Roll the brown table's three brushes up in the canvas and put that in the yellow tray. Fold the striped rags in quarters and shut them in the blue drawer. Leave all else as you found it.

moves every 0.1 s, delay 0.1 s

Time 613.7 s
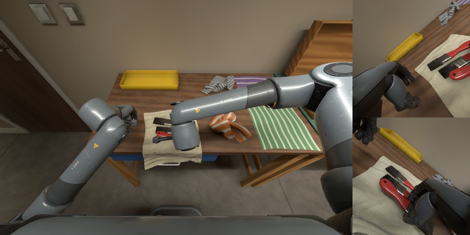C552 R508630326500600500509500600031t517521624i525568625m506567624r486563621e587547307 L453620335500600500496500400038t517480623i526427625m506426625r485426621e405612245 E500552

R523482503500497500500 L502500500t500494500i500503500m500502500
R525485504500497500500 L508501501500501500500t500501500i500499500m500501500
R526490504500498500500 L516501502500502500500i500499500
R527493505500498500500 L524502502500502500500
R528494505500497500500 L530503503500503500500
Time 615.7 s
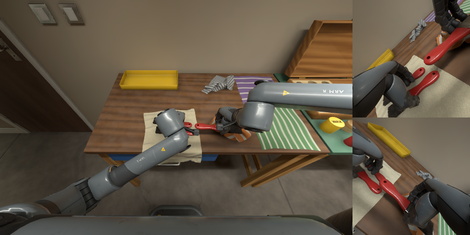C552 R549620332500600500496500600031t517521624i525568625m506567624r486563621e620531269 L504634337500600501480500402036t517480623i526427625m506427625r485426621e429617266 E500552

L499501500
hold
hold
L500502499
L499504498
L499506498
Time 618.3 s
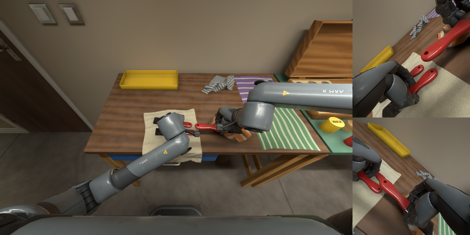C552 R549620332500600500496500600031t517521624i525568625m506567624r486563621e620531269 L504638338500600500485500401023t517475623i525437624m506435625r486435621e430618265 E500552

hold
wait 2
L499499500
L498497500
L497497499500499500500
L495497499500497500500
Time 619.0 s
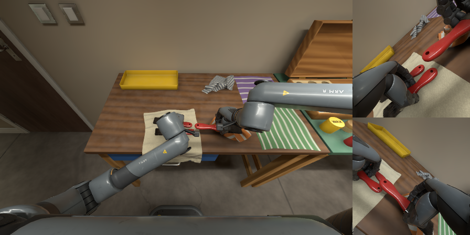C552 R549620332500600500496500600031t517521624i525568625m506567624r486563621e620531269 L503637338500600500486500401023t517475624i525437624m506435625r486434621e430618265 E500552

L492498498500495500500
L491499498500494500500
L492501498500495500500
L494501499500496500500
L496502500
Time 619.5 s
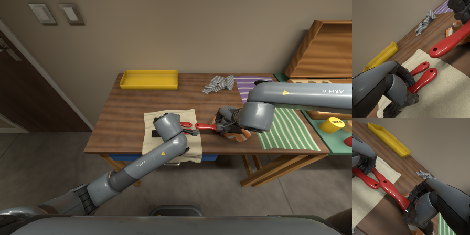C552 R549620332500600500496500600031t517521624i525568625m506567624r486563621e620531269 L499637337500600500495500400023t517475624i525437624m506435625r486434621e429619262 E500552

L498502500
L499502500
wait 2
Lm500505498
Lt501493498i500502499m500501499r500498500
Lt500502499i501493500m500493499r500495500
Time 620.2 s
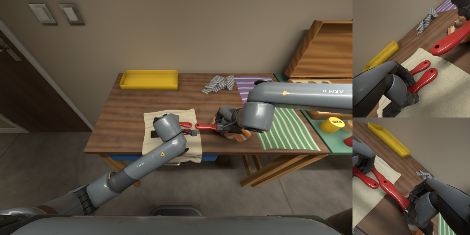C552 R549620332500600500496500600031t517521624i525568625m506567624r486563621e620531269 L498638337500600500495500400023t517475624i525436624m506435625r486434621e429619262 E500552

Lt500508500i501488500m500489500r499490500
Lt500509500i501488500r499490500
Lm500493500
Li500497500
Lt500501500m500497500
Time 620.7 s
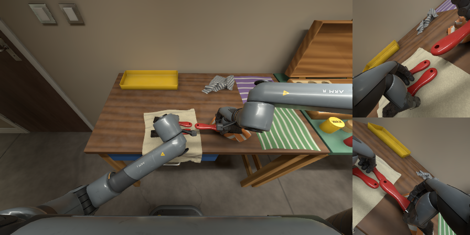C552 R549620332500600500496500600031t517521624i525568625m506567624r486563621e620531269 L499638337500600500495500400044t517484623i526423624m506423624r485423621e429619262 E500552

Lm500499500
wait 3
L500499500
L500495500
L500491499m500501500
L500489499
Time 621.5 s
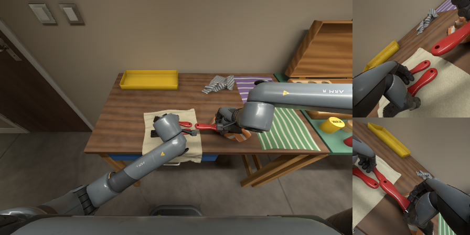C552 R549620332500600500496500600031t517521624i525568625m506567624r486563621e620531269 L498636337500600500495500400045t517484623i526423624m506422624r485422621e429619262 E500552

L500489500
L498491503
L496493507500501500500
L495493510500502500500
L493493512500502500500
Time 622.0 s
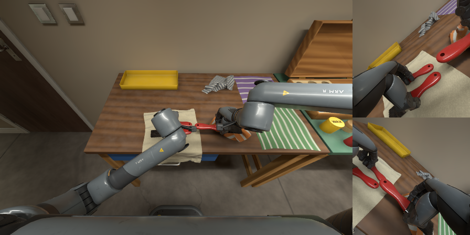C552 R549620332500600500496500600031t517521624i525568625m506567624r486563621e620531269 L497632339500600500494500400045t517484623i526423624m506423624r485422621e429618265 E500552

L493495512500503500500
L493497513500503500500
L494499514500502500500
L494501514500502500500e494495507
L494504513500502500500
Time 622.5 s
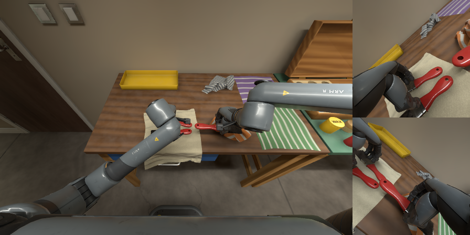C552 R549620332500600500496500600031t517521624i525568625m506567624r486563621e620531269 L494630346500600500490500401045t517484623i526423624m506423624r485422621e427616269 E500552

L495506513500502500500
L497506510
L498504507501501500500
L499502503
hold
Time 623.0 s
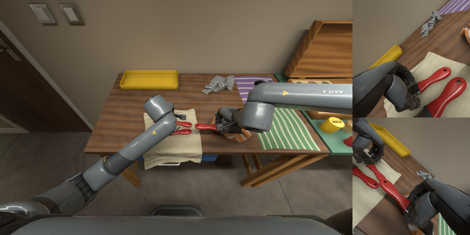C552 R549620332500600500496500600031t517521624i525568625m506567624r486563621e620531269 L492632352500600501487500401045t517484623i526423624m506423624r485422621e426615270 E500552

hold
L499500500
hold
L499500500
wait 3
L500504503500502500500
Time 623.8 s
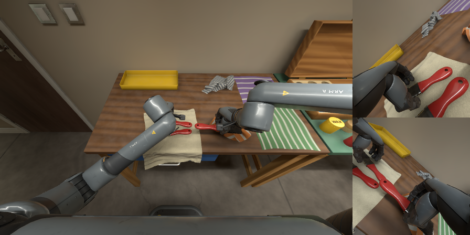C552 R549620332500600500496500600031t517521624i525568625m506567624r486563621e620531269 L492633352500600501487501401045t517484623i526423624m506423624r485422621e426615270 E500552

L501508505500504500500
L500509504500504500500
L500508501
L500508500
L500507500
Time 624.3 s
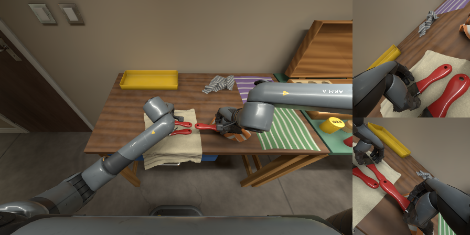C552 R549620332500600500496500600031t517521624i525568625m506567624r486563621e620531269 L492637353499600501482500402045t517484623i526423624m506423624r485422621e425615270 E500552

hold
hold
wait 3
L501500499
hold
hold
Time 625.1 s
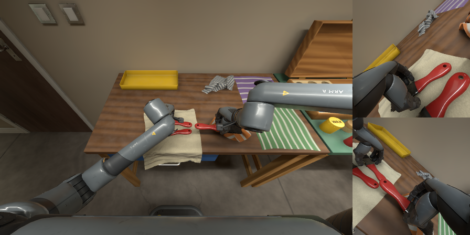C552 R549620332500600500496500600031t517521624i525568625m506567624r486563621e620531269 L492638353500600501482501402045t517484623i526423624m506423624r485422621e425615269 E500552

hold
Lt500495500i500505500m500505500r500505500
hold
Lm500505500r500505500
Lt500496500i500504500m500505500r500505500
Li500504500m500505500r500505500
Lt500501500i500504500m500499500r500505500
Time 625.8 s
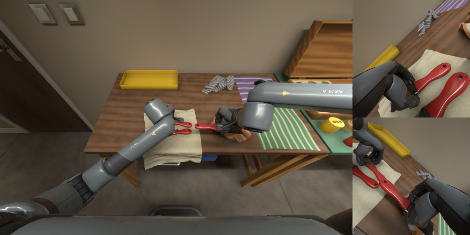C552 R549620332500600500496500600031t517521624i525568625m506567624r486563621e620531269 L492638353500600501482501402034t517480623i526429624m506430625r485429621e425615269 E500552

Li500504500m500499500r500505500
Lt500499500i500499500m500501500r500501500
L500500500t500494500i500501500m500503500r500502499
Lt500489499i500503499m500504499r500502499
Lt501487498i500506499m500504499
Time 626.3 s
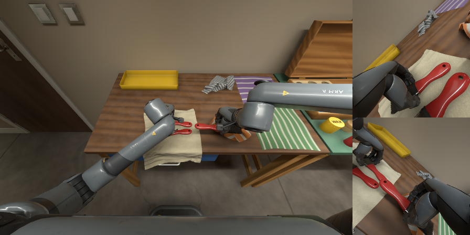C552 R549620332500600500496500600031t517521624i525568625m506567624r486563621e620531269 L492638353500600501482501402033t517480624i526431625m506431625r486433621e425615269 E500552

Lm500504499
Lr500501500
Lt500488498i500506499
Lm500504499
Lr500502499
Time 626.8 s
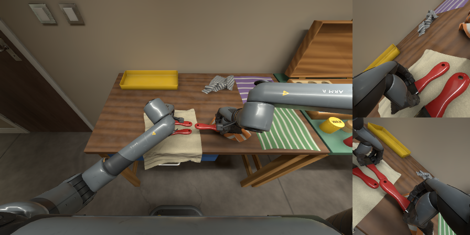C552 R549620332500600500496500600031t517521624i525568625m506567624r486563621e620531269 L492638353500600501482500402031t517479624i525431625m506432625r486432621e425615269 E500552

hold
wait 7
L500497500
L500493500
L500490499
L500489498
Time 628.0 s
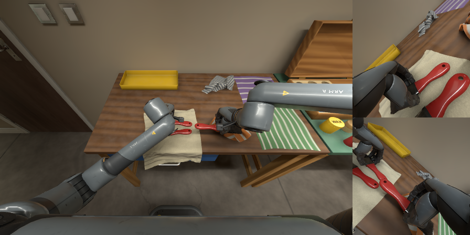C552 R549620332500600500496500600031t517521624i525568625m506567624r486563621e620531269 L492636353500600501482501402031t517479624i525432625m506432625r486433621e425615270 E500552

L500491497500499500500
L500493496500497500500
L499495490500495500500
L498497484500494500500
L497498480500493500500
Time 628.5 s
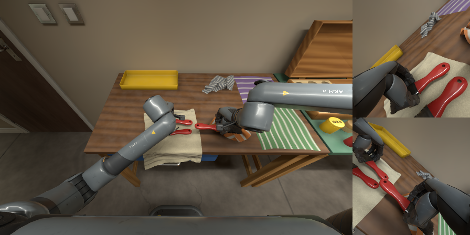C552 R549620331500600500496500600031t517521624i525568625m506567624r486563621e620531269 L492632349500600501488501401031t517479624i525432625m506432625r486433621e426616268 E500552

L497498479500493500500
L497498480500494500500
L498499483499494500500
L499502488
L500504492500499500500e496501496
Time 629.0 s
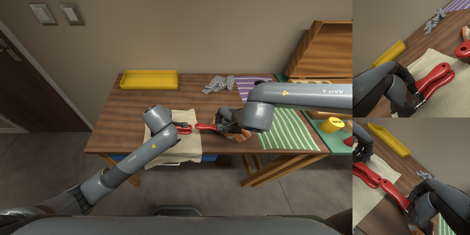C552 R549620332500600500496500600031t517521624i525568625m506567624r486563621e620531269 L490632340500600500500500400031t517479624i525432625m506432625r486433621e426618261 E500552

L500504495
L500504497
hold
hold
hold
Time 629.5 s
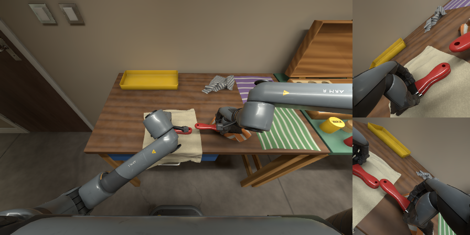C552 R549619332500600500496500600031t517521624i525568625m506567624r486563621e620531269 L490633337500600501500501400031t517479624i525432625m506432625r486433621e425618260 E500552

L500501500
L500502500
L500503500
L500503500
hold
hold
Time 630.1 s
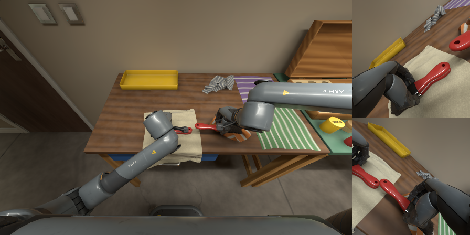C552 R549619332500600500496500600031t517521624i525568625m506567624r486563621e620531269 L491634338500600501500501400031t517479624i525432625m506432625r486433621e425618260 E500552

Lt500494499i500503499m500502499r500501500
Lt500501500i500501500m500501500r500501500
Li500499500m500499500r500499500
Lt500501500i500498500m500498500r500498500
Lt500501500i500497500m500497500r500497500
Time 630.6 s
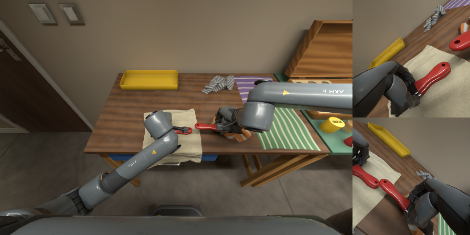C552 R549620332500600500496500600031t517521624i525568625m506567624r486563621e620531269 L491634338500600501500501400034t517481624i526430625m506431625r485432621e425618260 E500552

Lt500502500i500497500m500497500r500497500
Lt500507500i501491500m500491500r499490500
Lt500509500i501489500m500489500r499489500
Lt500506500m500491500r499490500
hold
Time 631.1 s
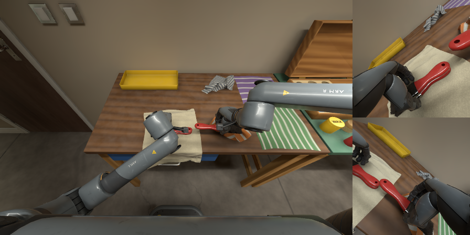C552 R549619332500600500496500600031t517521624i525568625m506567624r486563621e620531269 L491635338500600501500501400054t517489624i527419625m506419625r484419621e425618260 E500552

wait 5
Lt500499500
hold
hold
L500498500
L499494500
L499489500
L499485500
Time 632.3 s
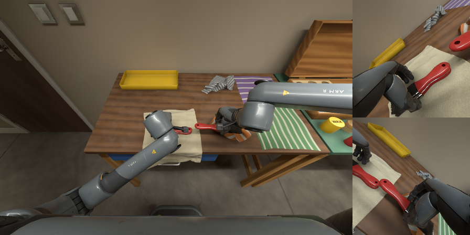C552 R549619332500600500496500600031t517521624i525568625m506567624r486563621e620531269 L490633338500600501500501400055t517489624i527418625m506418625r484417621e425618261 E500552

L497484500
L493485500500499500500
L486486501
L477487502500498500500
R496499501 L469488503
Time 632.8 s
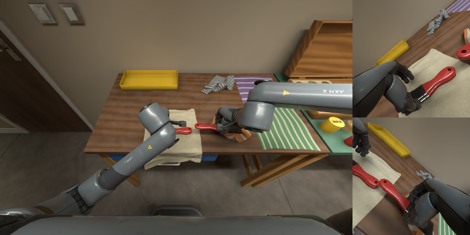C552 R549620332500600500496500600031t517521624i525568625m506567624r486563621e620531269 L486625338500600501501501400055t517489624i527418625m506418625r484417621e424617261 E500552

R490499502500499500500 L464489503500498500500
R482500503e491500518 L462492504e480495491
R476500504500499500500 L463494504500499500500e480494491
R472500504500498500500 L465495504e484495490
R471501504 L467496504e486495490
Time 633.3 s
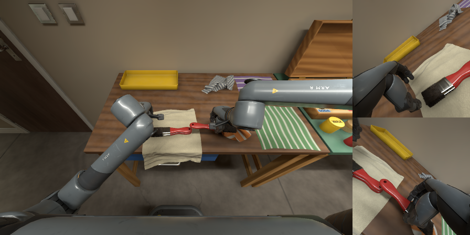C552 R541619333500600500494500600031t517521624i525568625m506567624r486563621e615532279 L466620340500600501504501400055t517489624i527418625m506418625r484417621e414615256 E500552

R472501504501499500500 L468497504
R472501503501498500500 L469498504
R472501503 L473499504
R472501503500499500500 L479499503
R472502502500498500500 L487499502500499500500
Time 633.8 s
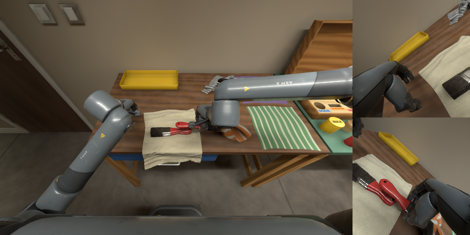C552 R526620335500600500491500600031t517521624i525568625m506567624r486563621e606536293 L450619343500600501504501400055t517489624i527418625m506418625r484417621e408613251 E500552

R472503502
R473504502500499501500
R473505501500499501500
R473505501 L500500499
R472506501500498500500
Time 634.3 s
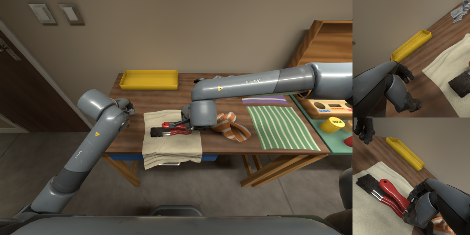C552 R509623337500600500489500599031t517521624i525568625m506567624r486563621e593540303 L448618343500600501504501400055t517489624i527418625m506418625r484417621e407613251 E500552

R476506501
R482504500 L500500500
R490502500
R497501500
R500500499
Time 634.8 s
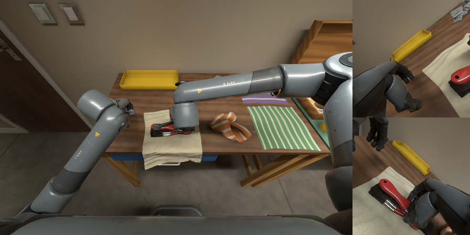C552 R501625337500600500487500599031t517521624i525568625m506567624r486563621e586543307 L448618343500600501504501400055t517489624i527418625m506418625r484417621e408613250 E500552

hold
hold
R498501501500498500500
R496503501500497500500
R496505501500496500500
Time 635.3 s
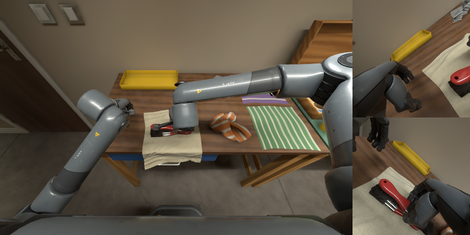C552 R500626337500600500486500599031t517521624i525568625m506567624r486563621e586543308 L448618343500600501504501400055t517489624i527418625m506418625r484417621e408613251 E500552

R496506502500495500500
R497506501500496500500
R499506500
R500505500500499500500
R500503500
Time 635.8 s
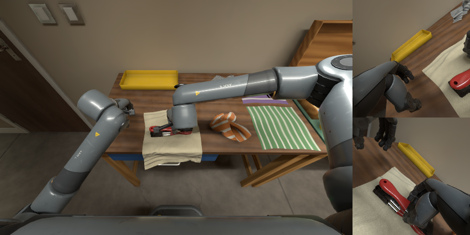C552 R499629338500600500480500598031t517521624i525568625m506567624r486563621e585545308 L448618343500600501504501400055t517489624i527418625m506418625r484417621e408613250 E500552

hold
hold
hold
R500501500
R500503501500499500500
R500504501500498500500
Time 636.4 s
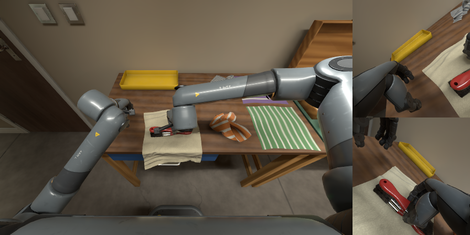C552 R499630338500600500479500598031t517521624i525568625m506567624r486563621e585546308 L448618343500600501504501400055t517489624i527418625m506418625r484417621e408613251 E500552

R500503501500498500500
hold
hold
hold
Rt500506499i500497499m500499499r500499500
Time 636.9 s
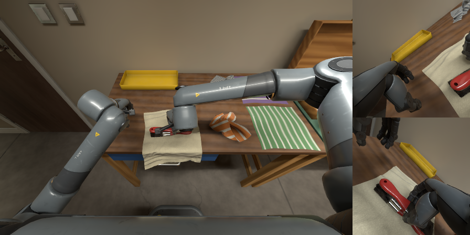C552 R498630339500600500477500597031t517521624i525568624m506567624r486563621e585546308 L448618343500600501504501400055t517489624i527418625m506418625r484417621e408613251 E500552

Rt500501500i500500501m500500501r500500501
Rt500499500i500501500m500501500r500501500
Rt500498500i500501500m500502500r500502500
Rt500498500i500502500m500503500r500503499
Rt500498500i500503500m500503500r500503500
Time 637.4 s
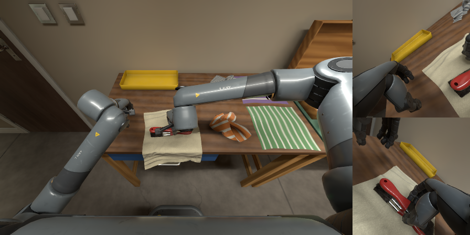C552 R499631338500600500477500597035t517518624i526570625m506569624r486565621e585546308 L448618343500600501504501400055t517489624i527418625m506418625r484417621e408613250 E500552

Rt500493500i501509500m500510500r499512500
Rt500492500i501511500m500512500r499513500
Rt500495500i501509500r499511500
Rr499508500
R500500500
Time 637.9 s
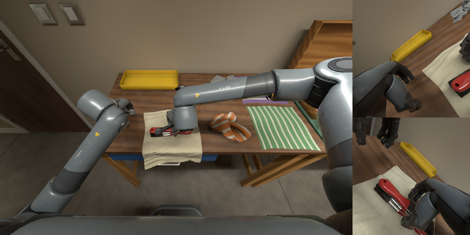C552 R499631338500600500477500597055t517511624i527582625m506582625r484580621e585546308 L448618343500600501504501400055t517489624i527418625m506418625r484417621e408613251 E500552

hold
hold
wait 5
R500497500
R500492500
R500486500 L501500502
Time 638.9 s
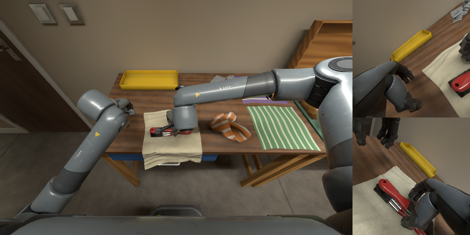C552 R499629338500600500477500597055t517511624i527582625m506582624r484583621e586545308 L448618343500600501504501400055t517489624i527418625m506418625r484417621e408613250 E500552

R500483500 L504500505
R500483500 L507500509500499500500
R501486500 L509501512500498500500
R504490503500501500500 L510501513500498500500
R510493509500503500500 L510501514500498500500
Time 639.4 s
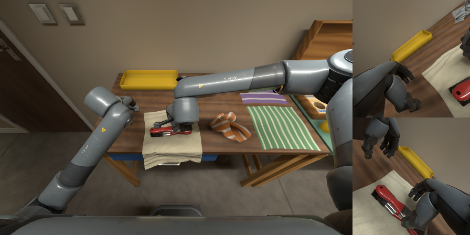C552 R499622339500600500478500597055t517511624i527582625m506582624r484583621e587541307 L452619348500600500507500400055t517489624i527418625m506418625r484417621e410613256 E500552

R517495516500504500500 L511502513500498500500
R522496521500505500500 L511503512500498500500
R524497523500505500500 L511503512
R523498525500504500500 L511503512
R519500525500503500500 L512504511
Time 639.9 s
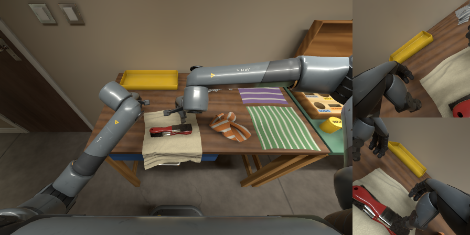C552 R510619350500600500486500599055t517511624i527582625m506582624r484583621e594539303 L458620355500600500509500400055t517489624i527418625m506418625r484417621e415613264 E500552

R515503524500503500500 L512505511
R512506524 L512506511
R510509525500502500500 L512507510
R508510522 L511507509
R505508516501501500500 L508505506
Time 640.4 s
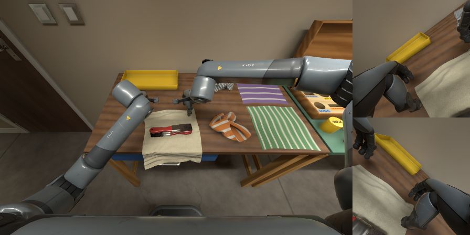C552 R517623363500600499490501599055t517511624i527582625m506582624r484583621e594542303 L464624360500600500509500400055t517489624i527418625m506418625r484417621e419613269 E500552

R503505510501501500500e497501502 L505503503
Re498498501
hold
hold
hold
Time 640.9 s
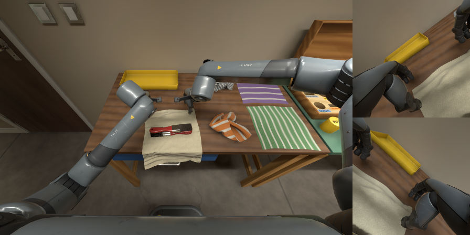C552 R518624366500600500490500600055t517511624i527582625m506582624r484583621e593542304 L465624361500600500509500400055t517489624i527418625m506418625r484417621e420613270 E500552

R499506502t500504500i500499500r500497500 L500506503t500499500i500501500m500501500r500502500
R498512505t500508500i500497500m500498500 L500512506t500494500i500503500m500502500
R498517507t500503500i500499500m500499500 L501517508t500499500i500501500m500501500r500502500
R498518508t500505500i500497500m500498500 L501519509t500495500i500503500m500502500
R498517505t500497500i500499500 L501517506t500501500i500501500m500501500
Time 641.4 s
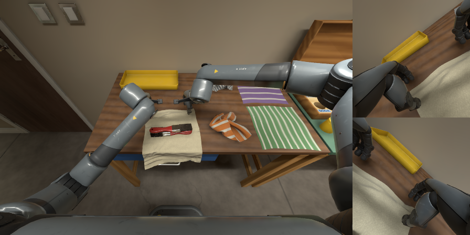C552 R517631368500600500490500600048t517516624i527580625m506581625r484580621e590545305 L466631365500600500509500400050t517486624i527420625m506419625r484419621e421613270 E500552

R499513502 L501513503
R500510500t500497500i500501500 L500511501
R500510500 L500510500
R500509500 L500508500
R500506500 L500506500
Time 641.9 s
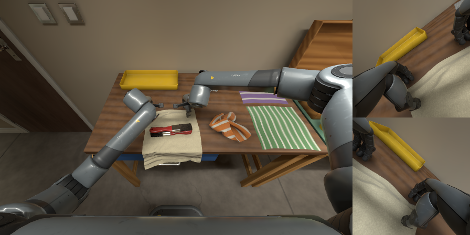C552 R517637369500600500491500600050t517514624i527580625m506580625r484580621e589549306 L466637366500600500509500400050t517486624i527421625m506420625r484419621e421614268 E500552

R500503500 L500504500
hold
R500503500 L500504500
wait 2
Rt500505500i500495500m500495500r500495500 Lt500495500i500505500m500505500r500505500
hold
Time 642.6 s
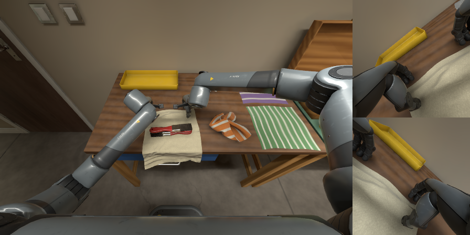C552 R517637370500600500491500600048t516514624i526579625m506579625r485579621e588549307 L466637366500600501509501400049t516486624i526422625m506421625r484420621e421614269 E500552

R500503501i500495500m500495500r500495500 Li500505500m500505500r500505500
Rt501505500i499495500m500495500r501494500 Li500505500m500505500r500505500
Ri499495500m500495500r501494500 Lt501495500i500505500m500505500r500505500
Rt501505500i499495500m500495500r501494500 Li500505500m500505500r500505500
Rt501506500i499494500m500495500r501494500 Lt501494500i499505500m500505500r500505500
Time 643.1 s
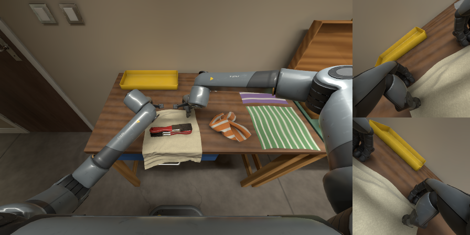C552 R516637370500600500491500600038t516517624i526570625m506570625r485570621e588549307 L466637366500600500509500400039t516484624i526429625m506429625r485429621e421614269 E500552

Ri499494500m500495500r501494500 Lt501493500i499506500m500505500r500505500
Rt501506500i499494500m500495500r501494500 Li499506500m500505500r500505500
Rt500507500i499494500m500495500r501494499 Lt501492500i499506500m500505500r500505500
Rt500507500i499494500m500495500r501494499 Lt500492500i499506500m500505500r500505500
Rt500508500i499494500m500495500r501494500 Lt500491499i499506500m500505500r500505500
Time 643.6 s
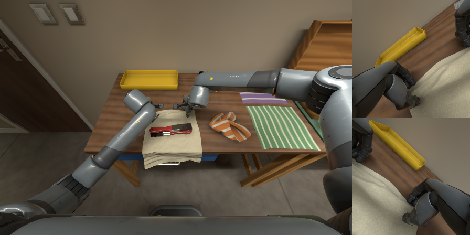C552 R516637370500600500491500600024t516521624i525561625m506563625r486560621e588549307 L466637366500600500509500400026t516480624i525438625m506437625r486437621e421614269 E500552

Rt501509500i499494500m500495500 Lt500490499i499506500m500505500r500505500
Rt501509499i499493499m500495500r500495500 Lt501491499i499506500m500505500r500505500
Rt501510499i499493499m500495500r501494500 Lt501492500i499507500m500505500r500505500
Rt501510499i499494500m500495500r500494500 Lt500494500i499508499m500505500r500505500
Ri500495500m500495500r500494500 Lt500494500i499508498m500506500r500505500
